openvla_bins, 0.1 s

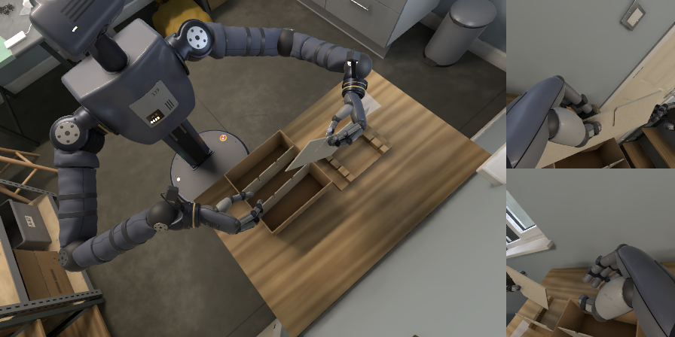R 1 81 623, 75 -46 48, 65 65 -40, 18, tips 15 30 124, 21 63 125, 4 63 125, -12 64 122, -28 66 109. L 211 -79 660, -70 69 18, -58 -69 43, 0, tips 15 -38 124, 21 -52 126, 4 -53 125, -12 -52 121, -28 -50 110. Base. Camera 924, -14 -33 -93

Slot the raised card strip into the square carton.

133 124 126 132 132 129 47 128 128 128 128 128 128 128 128 128 128 128 128 128 128 128 119 132 121 120 118 134 0 128 128 128 128 128 128 128 128 128 128 128 128 128 128 128 128 128 128
